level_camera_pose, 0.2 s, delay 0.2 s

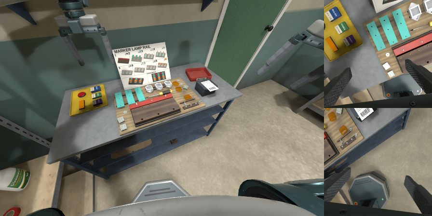R 448 240 359, -20 97 11, 92 23 -32, 128. L -304 240 495, 0 100 0, 99 0 11, 128. Base. Camera 579, 0 75 66, 100 0 0
R612560340480597511592523468128 L424560374500600500599500511128 B500500500

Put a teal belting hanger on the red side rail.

R613568335470595508588531464128
